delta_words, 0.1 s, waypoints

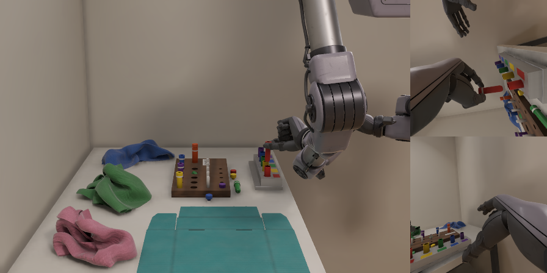R 360 401 1618, -89 44 -6, -36 -62 70, 96, tips 15 -12 123, 26 105 124, 5 106 125, -16 106 122, -40 102 103. L 177 404 1467, -83 29 48, -42 23 -88, 4, tips 14 -32 124, 22 -59 125, 5 -44 64, -12 -42 57, -28 -39 52. Base. Camera 533, 0 25 97, 100 0 0

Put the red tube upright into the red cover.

R right 0 cw 1 tipleft 1t500500500i500500500r500500500 L right 1 down 8 away 1 tipright 1 close 4t503492498i499507498m500500500r500502501l500501501 B500500500
